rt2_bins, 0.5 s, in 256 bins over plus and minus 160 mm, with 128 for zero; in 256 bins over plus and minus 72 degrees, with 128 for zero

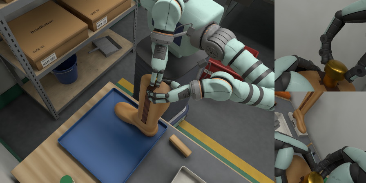R 405 233 398, 0 0 -100, 82 57 0, 28, tips 11 19 104, 18 60 105, 3 59 105. L 406 237 348, 16 -90 -40, -98 -17 0, 50, tips 13 -9 105, 19 -70 106, 3 -71 106. Camera 739 477 934, -39 -38 -84, -75 65 6

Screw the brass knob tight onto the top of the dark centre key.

0 128 127 128 128 128 224 152 128 126 128 128 131 128 128 130 128 129 128 128 128 128 128 144 128 128 128 128 128 128 128 128 128
